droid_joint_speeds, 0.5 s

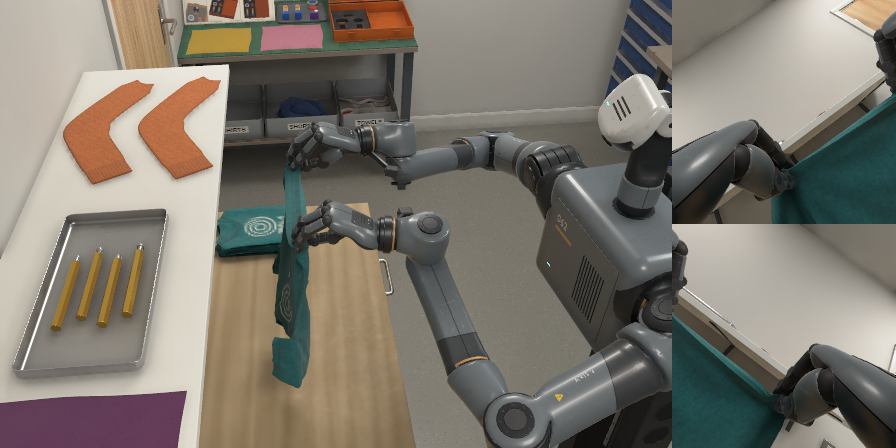R joints -10 65 14 132 6 -37 62, 567 -361 491, 82 -3 -57, 57 -2 82, 0, tips 16 38 124, 24 51 125, 6 52 125, -13 47 121. L joints 68 27 -63 108 -15 -73 81, 596 -135 490, 79 -24 -57, -55 16 -82, 1, tips 16 -37 124, 24 -54 126, 6 -54 126, -13 -48 121. Torso joints 735. Base. Camera 732 770 1273, -16 -75 -64, -97 22 -2

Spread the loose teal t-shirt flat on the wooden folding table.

[-0.03, 0.03, 0.07, 0.04, 0.06, -0.03, -0.01, 1.00, 0.000, 0.000, 0.000, 0.000, 0.000, 0.000, 0.000, 0.000, 0.000, 0.000, 0.000, 0.000, 0.02, 0.00, 0.02, 0.03, 0.03, -0.04, -0.03, 1.00, 0.000, 0.000, 0.000, 0.000, 0.000, 0.000, 0.000, 0.000, 0.000, 0.000, 0.000, 0.000, 0.000, 0.000, 0.000, 0.000]
